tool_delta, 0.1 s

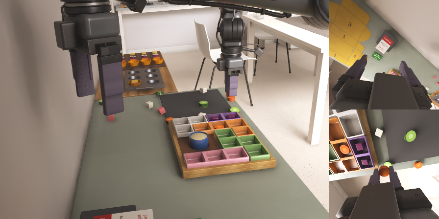R 200 417 1050, 0 100 0, -12 0 99, 29. L -113 180 463, -3 100 -6, -57 3 82, 94. Base. Camera 517, -3 41 91, 100 7 0

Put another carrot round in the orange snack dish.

R507450500500500500499 L500500500 B500500500
